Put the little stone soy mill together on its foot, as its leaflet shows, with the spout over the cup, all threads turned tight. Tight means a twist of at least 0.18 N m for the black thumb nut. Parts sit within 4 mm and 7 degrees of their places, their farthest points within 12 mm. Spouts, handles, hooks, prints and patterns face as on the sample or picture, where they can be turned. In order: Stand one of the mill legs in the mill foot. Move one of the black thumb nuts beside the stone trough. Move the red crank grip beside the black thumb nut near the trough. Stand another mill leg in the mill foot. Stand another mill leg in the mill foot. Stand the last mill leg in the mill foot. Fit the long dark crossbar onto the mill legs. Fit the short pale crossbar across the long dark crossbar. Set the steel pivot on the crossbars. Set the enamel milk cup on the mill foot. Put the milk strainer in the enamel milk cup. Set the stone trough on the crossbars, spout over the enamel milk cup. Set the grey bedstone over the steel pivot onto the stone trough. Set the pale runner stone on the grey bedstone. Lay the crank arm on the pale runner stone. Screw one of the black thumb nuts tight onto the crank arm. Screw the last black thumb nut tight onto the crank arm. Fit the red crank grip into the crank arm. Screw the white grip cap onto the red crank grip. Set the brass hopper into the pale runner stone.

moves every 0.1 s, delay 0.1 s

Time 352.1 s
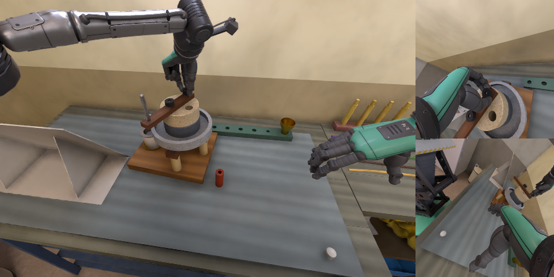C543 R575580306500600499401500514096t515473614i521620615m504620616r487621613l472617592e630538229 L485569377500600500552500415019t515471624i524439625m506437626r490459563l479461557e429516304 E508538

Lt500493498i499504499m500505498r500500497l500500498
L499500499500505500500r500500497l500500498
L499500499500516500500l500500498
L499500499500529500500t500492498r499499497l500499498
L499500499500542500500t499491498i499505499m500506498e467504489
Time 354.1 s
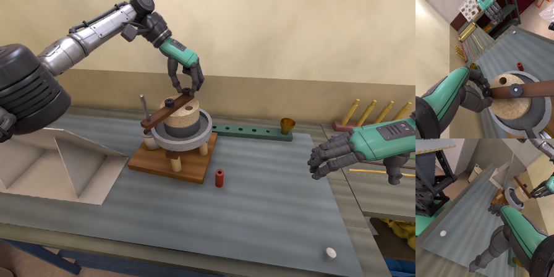C543 R575581306500600499401500514096t515473614i521620615m504620616r487621613l472617592e629538229 L485569377500600500402500517023t516473624i525435626m506435626r490457556l478459551e436531307 E508538

L498499499500460500500i499496499
L499499499500452499500t500501500
L500499499501449499500e460487481
L501499499501451499500i500499500r500500503l500500502
L502499499501452499500r500501504l500501503
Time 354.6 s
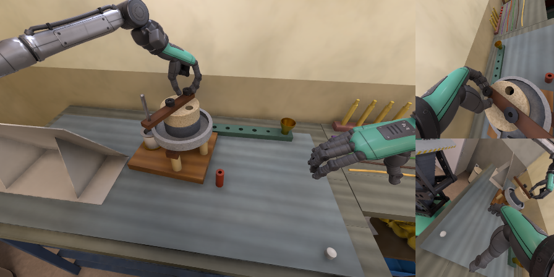C543 R575580306500600499401500514096t515473614i521620615m504620616r487621613l472617592e630538229 L485569377499600500418499443030t515476624i524431625m506431626r490457556l478459551e414529300 E508538

L502499499500451499500r500502507l501502506
L501499500500450499500e509481502
L501499500500448500500t500499500m500502499r500501506l501501505
L500499500500446500500t500495500i500504500m500506499e529483510
L500499500500446500500l500500502
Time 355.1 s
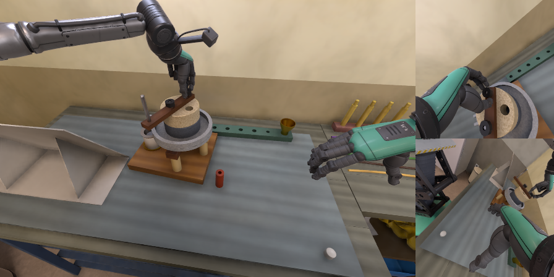C543 R575581306500600499401500514096t515473614i521620615m504620616r487621613l472617592e630538229 L485569377500600499493499400029t516475624i524431625m506432625r490460565l479461558e414520299 E508538

L500499501500452501500t499495500i500504500
L501499501500461501500t500501500i500504500m500504500e537494510
L501500500500475501500t501500500i500504501m500504501
Li500504500m500499500
L500501499499497500500i500505500
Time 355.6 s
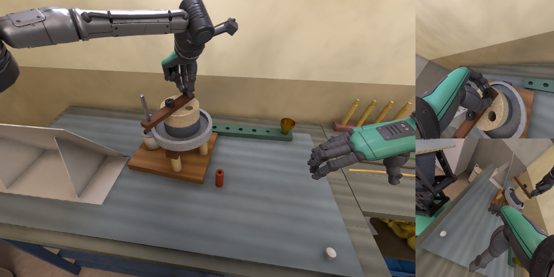C543 R575581306500600499401500514096t515473614i521620615m504620616r487621613l472617592e629538229 L485569377499600501555501417022t514474625i524437625m506438626r490460566l479461559e430515304 E508538

hold
L500500499t501493498i499503499m500504499r500500499
Lt501489497i499505498m500507499r500500497l500500498
Lt501488497i499506498
Lt501490498i499506498r500500497l501500497
Lt500489498m500506498r500500497
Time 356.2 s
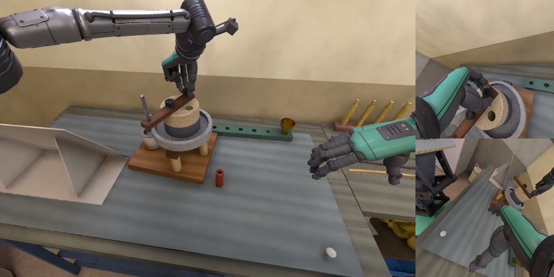C543 R575581306500600499401500514096t515473614i521620615m504620616r487621613l472617592e630538229 L485569377499600500557500418020t515473624i524438626m506438625r490460564l479461558e431515304 E508538

L500500500500509500500t501484496i498509497m500508497r500500497l501499498
L500500500500522500500t501479494i498511497m500510496r500500497l500500498
L500500499500536500500t502478493i498511496m500511495r500500497l500500498
L500500499499546500500l500500498e463506488
L500500499499552500500i498511496r500499497l500499498
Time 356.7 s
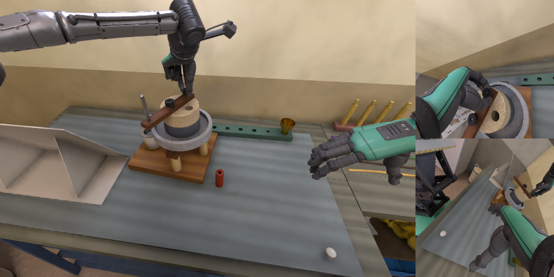C543 R575581306500600499401500514096t515473614i521620615m504620616r487621613l472617592e629538229 L485569377499600500532500405018t515472624i524439626m507438625r490460560l479460554e424516302 E508538

L500500499500553500500t501479493l500499498
L499500499500552499500
L499500500500550499500e488517497
L499500500500549499500m499512495r499499499l500499499
L499500500500548500500
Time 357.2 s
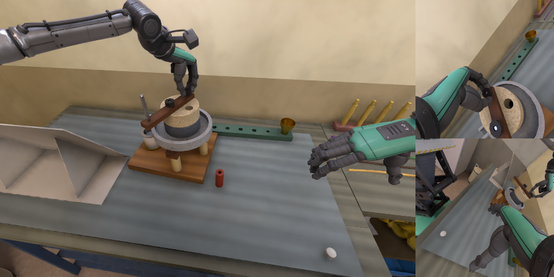C543 R575580306500600499401500514096t515473614i521620615m504620616r487621613l472617592e630538229 L485569376499600500443499418018t515471624i524439625m507438625r490459557l479459552e411523298 E508538

L499500500499549500500
L499500500499551500500e535511516
L499500500499550500500t500487497i498507498m499507497
L499500500499543500500t500498500i500501500m500501500
L499500500499531500500t499501500i500499500m500499500
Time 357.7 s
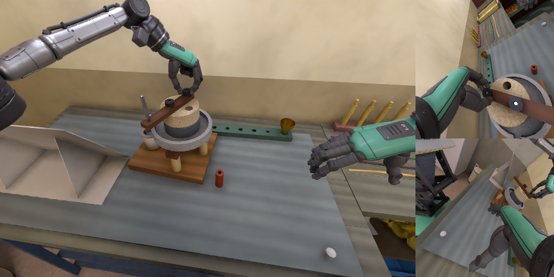C543 R575581306500600499401500514096t515473614i521620615m504620616r487621613l472617592e630538229 L486569377499600500400499493018t516472624i524439626m506438625r490458556l478458551e424531305 E508538

L499501500499515500500t499501500m501498500
L499501500500499500500t499502500i500499500m500498500
L498500500500484500500t499502500i500498500m500497500
L498499499500469500500t499505500i500493500m500495500r500500502l500501502e453499489
L499499499500456500500t500503500i499493499r500501504l501502503
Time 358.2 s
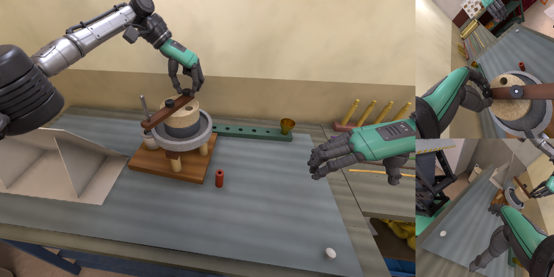C543 R575581306500600499401500514096t515473614i521620615m504620616r487621613l472617592e629538229 L485569377500600500401500515023t516474625i525436626m507436626r490458556l478458551e431531307 E508538

L500500499500448499500t500501500m500497500l501502505
L501498499501448499500t500499500i499499500r500501506l500501504
L501498499501450499500i500501500e479481487
L502499499500451499500r500500504l500500502
L501500499500451499500l501500502
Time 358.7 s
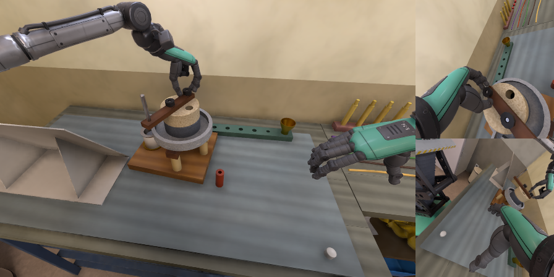C543 R575580306500600499401500514096t515473614i521620615m504620616r487621613l472617592e630538229 L485569377499600500427499431032t515477625i524430626m507431626r490460563l478461557e412525298 E508538

L501498500500449499500r500500502e513478502
L500499500500446500500t500497500i500501500m500502500l501500502
L501499500500444500500t500494500i500505500m500506500
L501501500500444500500t500494500e544490515
L501500501500450501500t500494500i500505500m500506500
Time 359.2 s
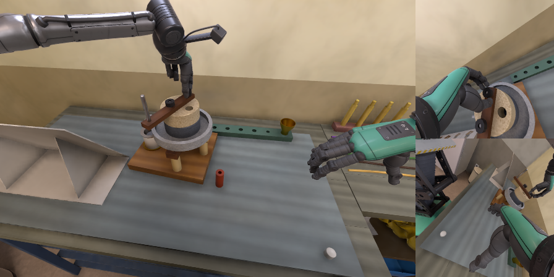C543 R575581306500600499401500514096t515473614i521620615m504620616r487621613l472617592e630538230 L485569377500600499512499401027t515474625i524432625m507433626r490460566l479461559e419516300 E508538

L500499500500459501500t500499500i500505500m500506500
L500501500500473501500i500505500m500506499
Li500505500m500501499
L501501499499497500500t502490498i499502499m500504498
L501500499t503481495i499504498m499507497r500500497l500500498
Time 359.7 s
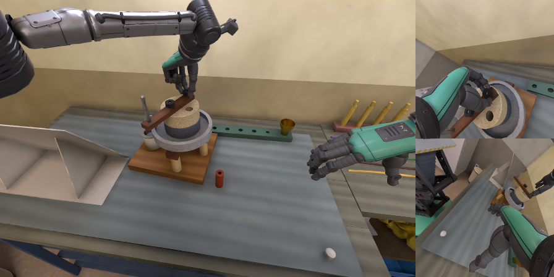C543 R575581306500600499401500514096t515473614i521620615m504620616r487621613l472617592e630538230 L485570377499600501567501425021t513474625i524439626m507439626r490460566l479461560e435515305 E508538

Lt504476493i498508497m499511496
Lt503481495i499507498m499509497r500500497l501500497
L500500500r500500497l501499497
Lt504480494i498509497m500510496
Lt504478493i498510497m500512495r500500497l500500498
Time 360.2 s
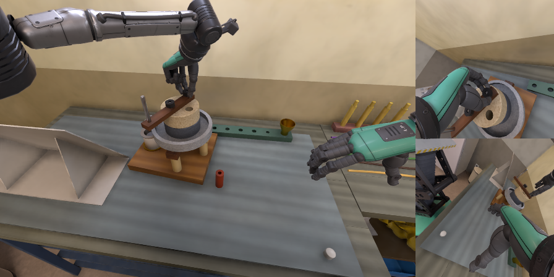C543 R575581306500600499401500514096t515473614i521620615m504620616r487621613l472617592e630538230 L485570377499600500567500426018t513471625i524437625m506438626r490460563l479460556e435516305 E508538

L500500500500509500500t505471489i498513495m499515493r500500497l500500498
L500500500500521500500t505470488i498514495l500500498e481496495
L500500501500533500500t505467486i497515494m499516492r500499497l500499498
L500500501499543500500t503472490i498513496m500513494l500499498
L500499500499548500500t503474491i498512496m500512495r500499498l500499498
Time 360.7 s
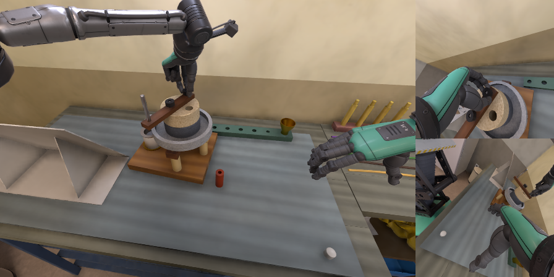C543 R575581306500600499401500514096t515473614i521620615m504620616r487621613l472617592e630538230 L485569377499600500545500411017t514470625i524438625m505439625r490460559l479460553e428514303 E508538

L500500500500549499500t502476491m500511495r500499498e465510488
L500500500500544499500l500499499
L500500500500536500500t502472489i498513495m500512494r500499499
L501500500501523500500t500477492i498512496m499510495r499498499
Lt499476492
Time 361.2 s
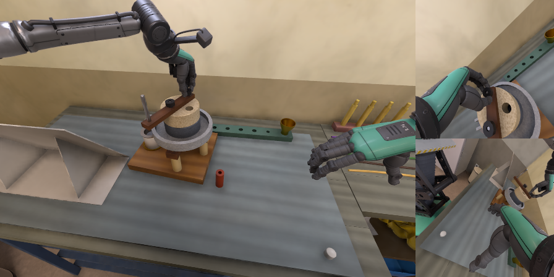C543 R575581306500600499401500514096t515473614i521620615m504620616r487621613l472617592e630538229 L485569377499600499467499406017t516470625i524437625m506440625r490458556l478458551e413520298 E508538

Lt499473490i498514495m499511495
Lt499470488i498516494m500513494
Lt499468487i498517494
hold
Lt498468487
hold
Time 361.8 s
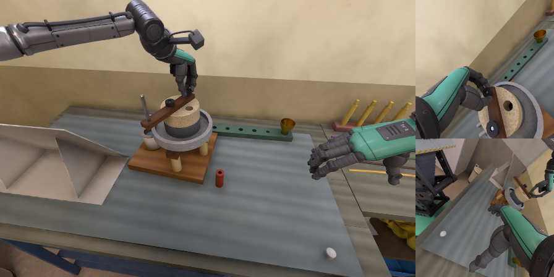C543 R575581306500600499401500514096t515473614i521620615m504620616r487621613l472617592e630538229 L485569377500600500460500408017t517470625i524437625m506440625r489457555l478458551e412521298 E508538

hold
hold
hold
L501500499
hold
hold
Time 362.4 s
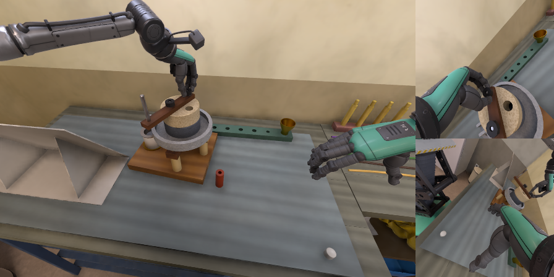C543 R575581306500600499401500514096t515473614i521620615m504620616r487621613l472617592e630538229 L485569377500600500460500408017t516470625i524437625m506440625r489457555l478458551e412521298 E508538

L501500499500511500500t498468487
L501499499500520500500
L500499500500516500500
hold
hold
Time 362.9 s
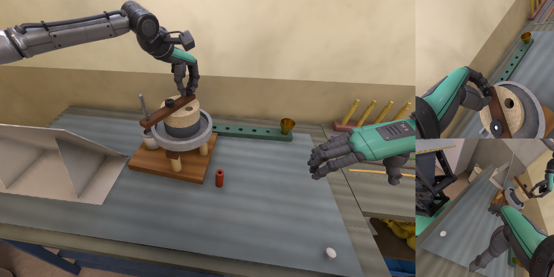C543 R575581306500600499401500514096t515473614i521620615m504620616r487621613l472617592e630538229 L486569376500600500444500417017t515470625i524437625m506440625r489457555l478458551e411523298 E508538

hold
Lt497469487
hold
hold
L500500500500510500500
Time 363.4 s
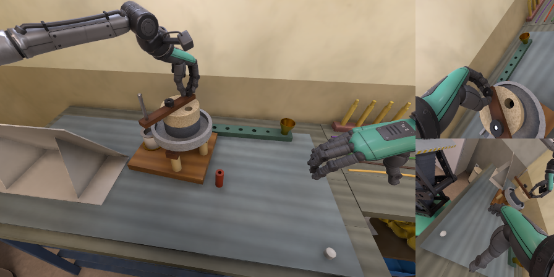C543 R575581306500600499401500514096t515473614i521620615m504620616r487621613l472617592e630538229 L486569376500600500443500418016t514470625i524437625m506440625r489457555l478458551e411523298 E508538

L500500500500517500500e501502501
L499500500500513500500
hold
hold
hold
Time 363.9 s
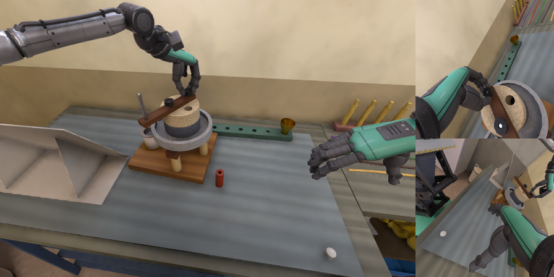C543 R575581306500600499401500514096t515473614i521620615m504620616r487621613l472617592e630538229 L486569376500600500431500428016t514470624i524437625m506440625r489457555l478458551e411523298 E508538

Li497518493m500512495
hold
hold
L500500500500508500500
L500500500500514500500
L499500500500512500500
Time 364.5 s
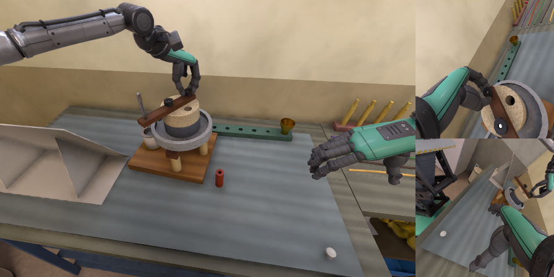C543 R575581306500600499401500514096t515473614i521620615m504620616r487621613l472617592e629538229 L486569376500600500429500430016t514470624i524437625m507440625r489457555l478458551e411524298 E508538

hold
hold
L499500500
hold
hold
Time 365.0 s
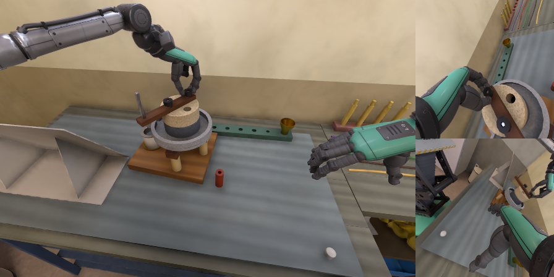C543 R575581306500600499401500514096t515473614i521620615m504620616r487621613l472617592e629538229 L486569376500600500422500438016t514470624i524436625m507441625r489457555l478458551e411525299 E508538

L499500501500507501500
L499500501500513501500
L499500501500510500500
L499500501500505500500
Lm498510495
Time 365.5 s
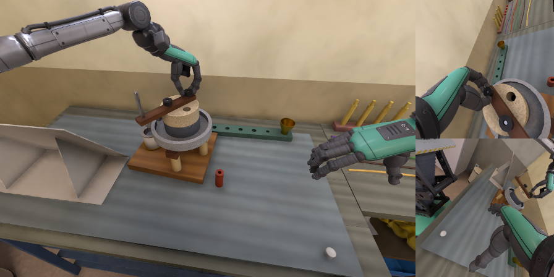C543 R575581306500600499401500514096t515473614i521620615m504620616r487621613l472617592e629538229 L486569376500600500415500447016t515470625i524436625m507441625r489457555l478458551e413527300 E508538

hold
hold
hold
L498500502500487500500
L498500501500475500500t497477491i498515495m500507497
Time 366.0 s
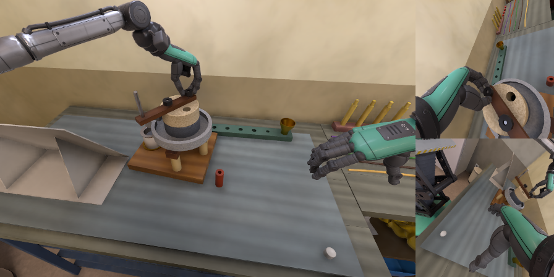C543 R575581306500600499401500514096t515473614i521620615m504620616r487621613l472617592e629538230 L486569376500600500416500446016t514469624i524436625m505442625r489457555l478458551e413527300 E508538

L499499501500480500500t499492498i499505499m500503499
L499499500t503501500i500499500m500501500
Lt503502500i499498500m500500499
L499499500t503502500i500497500m500499499
L501493497t501502500i500497500m500498499
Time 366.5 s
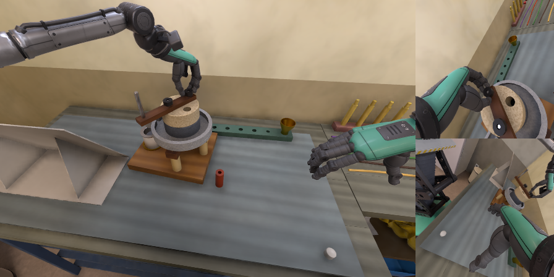C543 R575581306500600499401500514096t515473614i521620615m504620616r487621613l472617592e630538229 L486569376499600500430499429020t514472624i524435626m505440625r489457555l478458551e411524298 E508538

L504486493500501500500t501505500i500494500m500493500r500501501l500501501
L509479485500502500500t500508500i500491500m500487500r501503503l500500503e498488497
L514475477500503500500i500494500r500501504l500501504
L521480467500503500500t500504500i500498500m501493500r500500506l501502506
L525491460500504500500m501499500r500501506l501502503
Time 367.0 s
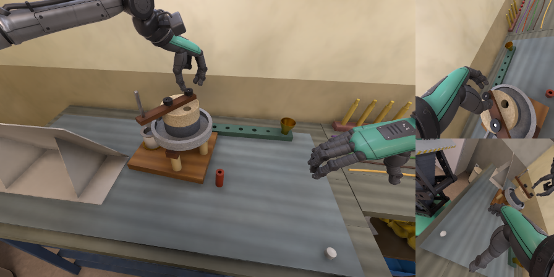C543 R575580306500600499401500514096t515473614i521620615m504620616r487621613l472617592e630538229 L490560369499600500428500431038t514479624i524426626m506427625r490459559l478459554e410520297 E508538

L526505457500504500500t501500500r500500504l501501502
L525516458500504500500r500500502l500500502e496498497
L523526461499504500500r500500502
L521533466499504500500
L518541471499504499500l501500501
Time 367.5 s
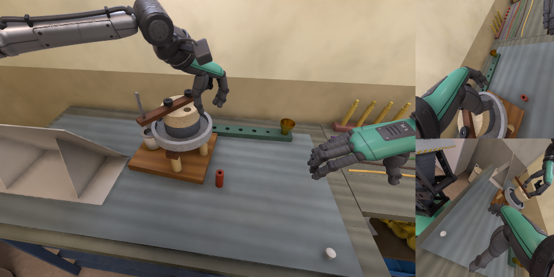C543 R575581306500600499401500514096t515473614i521620615m504620616r487621613l472617592e630538230 L503567348499600500423499436038t515480624i524427626m506427625r490459565l478460558e408519295 E508538

L514545476500504499500r500501501
L510547481500504500500e504514505
L508549485500504500500l500501501e504515505
L506550489500504500500e504517505
L503550492500504500500
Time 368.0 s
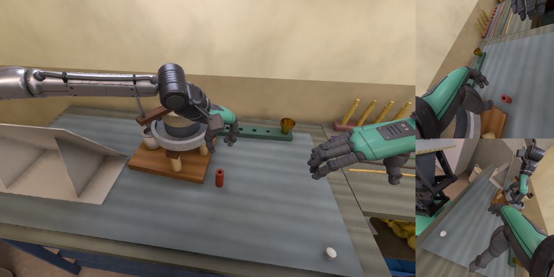C543 R575581306500600499401500514096t515473614i521620615m504620616r487621613l472617592e630538229 L510591337499600500419500442038t515480624i524427626m506427625r490460566l479461559e410526298 E508538

L501544496500503500500
L499536499500503499500
L498525501
L498515501500501500500
L499506500
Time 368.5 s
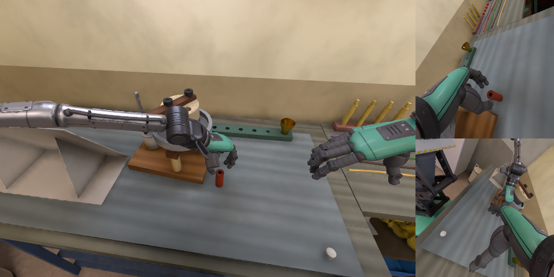C543 R575581306500600499401500514096t515473614i521620615m504620616r487621613l472617592e630538229 L510611336500600500416500446038t515480624i524427626m506427625r490460566l478461560e412536299 E508538

hold
hold
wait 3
L500504501
L500508501
L500513500
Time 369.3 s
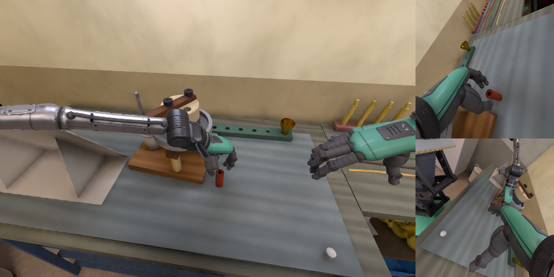C543 R575581306500600499401500514096t515473614i521620615m504620616r487621613l472617592e630538229 L510613336500600500416500446038t515480624i524427626m506427625r490460566l478461560e412537299 E508538

L500515500t500497500i500503500m500502501
L500514500t500495500i500506500m500504501e504503502
L500510500m500505500
L500504500501501500500t500496500i500506500m500506500
Lt500496500i500506500m500506500
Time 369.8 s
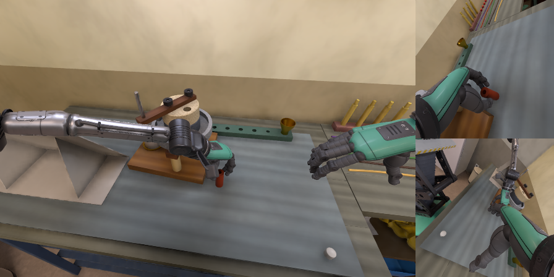C543 R575581306500600499401500514096t515473614i521620615m504620616r487621613l472617592e630538229 L510619336500600500416500446029t515475624i524432626m506431625r490460566l478461560e413539300 E508538

Lt500496500i500506500m500505500
L500500500t500496500i500506500m500506500
Lt500501500i500501500m500506500
L500500500t500501500m500506500
Lt500495499i499504499m500501499
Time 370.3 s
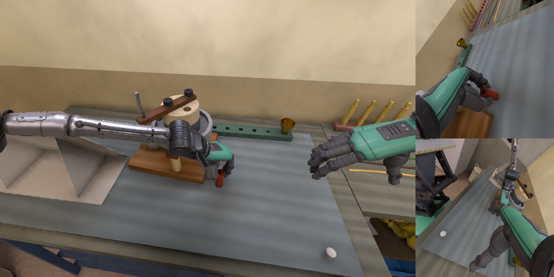C543 R575581306500600499401500514096t515473614i521620615m504620616r487621613l472617592e630538229 L510619336500600500415500447020t515473625i524438626m506438626r490460566l478461560e413539300 E508538

Lt501488497i499507498m500502498r500499498l501499498
Li499506498m500500498r500500497
Lt501489497m500503498l501499497
Lt502489498i499507498r500500497
Rt500502502i500498502m500499501r500498501 Lr500500497l500500498
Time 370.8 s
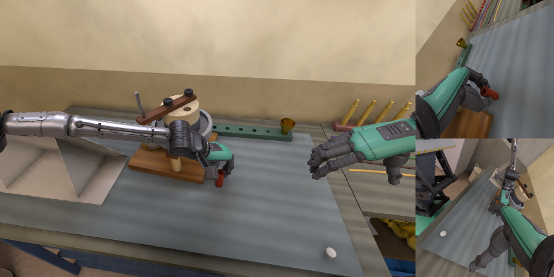C543 R575581306500600499401500514096t515473614i521620615m504620616r487621613l472617592e630538229 L510619336500600500415500447018t514471624i524438626m507439625r490460563l479460557e413539300 E508538

Rt501506504i501494505m500496503r500476505l500493505 Lr500500497l500500498
Rt501510507i502488508m501491506r501437494l503461514 Lr500500497l500500498
Rt502512506i502487507m502488507r502426467l506430497
Rt503509505i502491505m502490506r502446450l507432465 Li498508498r500499497l500499498
Rt499506502r502479460l504462456
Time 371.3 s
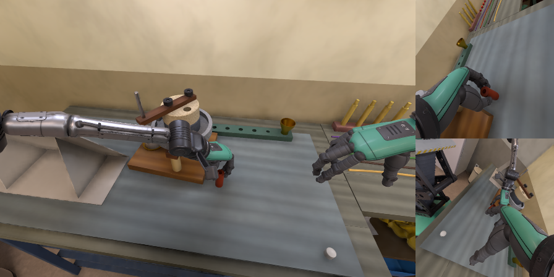C543 R575581306500600499401500514096t516484621i523607623m506610623r488550597l475561602e630538229 L510619336500600500415500447018t515471624i525438626m507439625r490460559l479460554e413539300 E508538

Rl502491469
Rt498501500r501500498l500500492 Lt502490497r500499498l500499498
Rr500500498l501500498
Rr500500498l500500498
Lt502489497m499503499r499498499
Rl500500498
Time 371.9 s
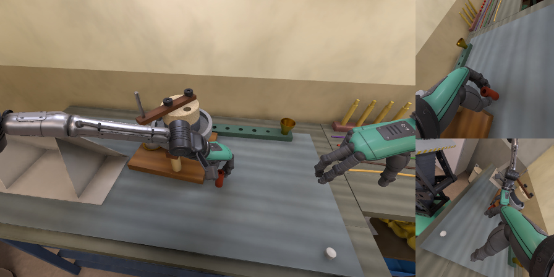C543 R575581306500600499401500514096t515488623i524605624m506607625r490540567l479539562e630538229 L510619336500600500415500447018t515471624i524438626m507439625r490459556l478458551e413539300 E508538

hold
Lt503488497i498509497
hold
hold
hold
Lt502487497m500503499
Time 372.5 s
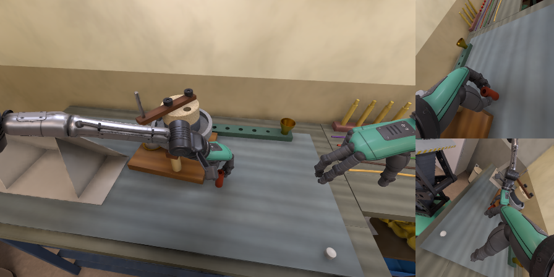C543 R575581306500600499401500514096t515488623i524605624m506607625r490540566l478539560e630538229 L510619336500600500415500447017t515471624i524438626m506440625r490457556l478458551e413539300 E508538

hold
hold
Lt502486496i498510497
hold
hold
Lm500504499
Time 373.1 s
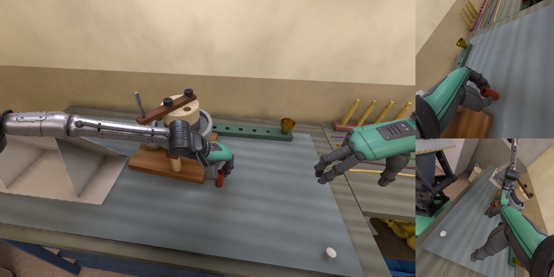C543 R575581306500600499401500514096t515488623i524605624m506607625r490540566l478539560e630538229 L510619336500600500415500447017t515471624i524438626m506440625r490457556l478458551e413539300 E508538

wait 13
Li499511496m500503499
hold
R500502499500499500500t500511502i500492501m500495500 L500497500
R500507496500497500500t500516502i500486501m500489500 L500490499
R500514493500493500500t500516501i500486500m500488500 L499479499
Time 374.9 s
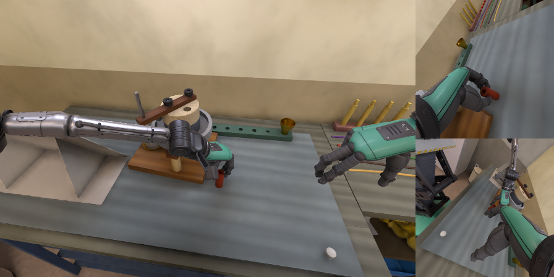C543 R575581306500600499401500514096t515488623i524605624m506607625r490540566l478539560e630538229 L510619336500600500415500447017t514471624i525438626m506440625r490457556l478458551e413539300 E508538

R500523488500488500500t500512500i500489500m500488500 L496467499
R500531485500484500500t500511500i500488500m500488500 L494456500
R500537482500482500500t500513500i500487500m500488500 L490450500
R500539481500481500500t500514500i500488500m500488500 L487448501e483477488
R501539481500481500500i500490500m500488500 L484447501e484478487
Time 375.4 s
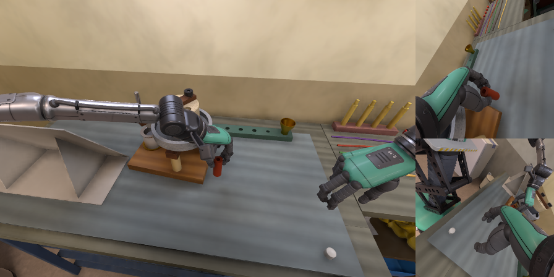C543 R575594299500600499400500491057t515512625i524581625m506586625r490540566l478539560e629541229 L507601336500600501415500447017t514471624i525438626m506440625r490457556l478458551e408532297 E508538

R501538482500481500500t500502500i500495500m500489500 L483447502500500500500e484482486
R500538482500481500500t500502500i500496500m500495500 L480449503e484485485
R500535483500483500500t500501500 L478449504e485485484
R500532484500485500500t501514497i499492499m500495498r500500498l500500498 L476451505
R500525488500488500500t500502500i500499500m500498500r500500499l501500500 L474453505
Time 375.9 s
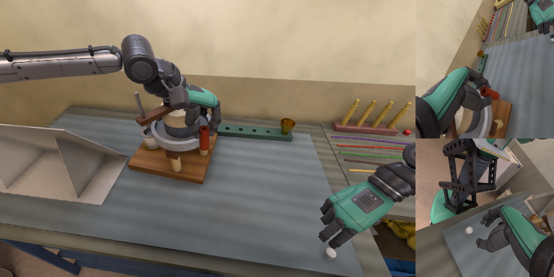C543 R576615290500600499409500458037t515521625i524571625m506574625r490540566l478539560e629545231 L497574337500600501415501447017t514471624i525438626m506440625r490457556l478458551e399522289 E508538

R500515493500492499500t500499500i500501500r500500501 L472453507
R500508496500496499500r500500501l500500501 L469456508
R500503498500498500500i500502500 L466459509
L462463511e490493486
L459469514
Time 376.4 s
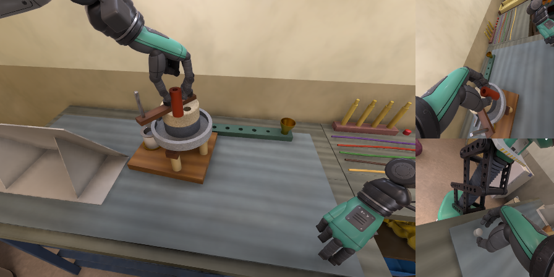C543 R576622286500600499416500446034t515523624i524571625m506572625r490540566l479539560e628548233 L482550340500600501415500447017t514471624i525438626m506440625r490457556l478458551e393519282 E508538

L459477515
L462487514t504486496i497511496
L469495512
L479499509
L488501505
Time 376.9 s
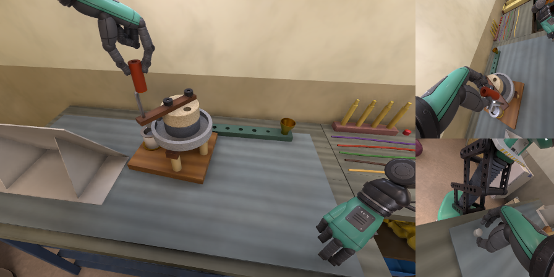C543 R576622286500600499416500446034t515523624i524571625m506572625r490540566l478539560e628548233 L462540347500600500415500447017t515471624i524438626m506440625r490457556l478458551e389519277 E508538

hold
hold
hold
L500499500
hold
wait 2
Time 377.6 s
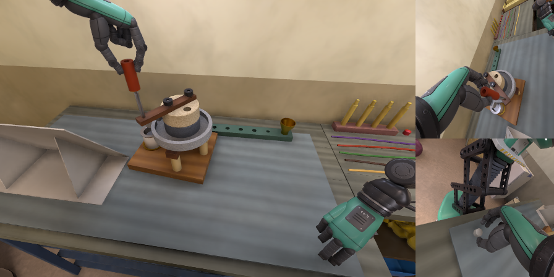C543 R576622286500600499416500446034t515523624i524571625m506572625r490540566l478539560e628548233 L459540349500600500415500447017t515471624i524438626m506440625r490457556l478458551e388520276 E508538

L500502500501500499500
L499505500501500498500
L499506500
L499506500t502486496i498512496m500502499
L500507500
L500509500
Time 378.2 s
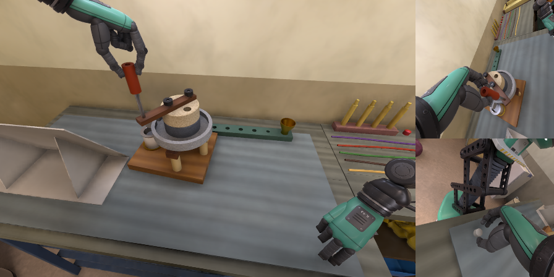C543 R576622286500600499416500446034t515523624i524571625m506572625r490540566l478539560e628548233 L459542349502600501415502447017t515471624i524438626m506440625r490457556l478458551e388521275 E508538

L500511500
L500514500
L500516499
L500518499
L500518500
